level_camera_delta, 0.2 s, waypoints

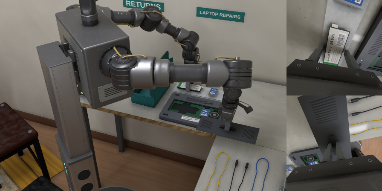R 318 1108 1235, 0 100 0, -40 0 -92, 13. L 196 1193 1682, 0 100 0, -37 0 -93, 68. Camera 1219, -3 60 80, 100 5 0

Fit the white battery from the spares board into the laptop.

R500500500500500500487 L500500500500500500460
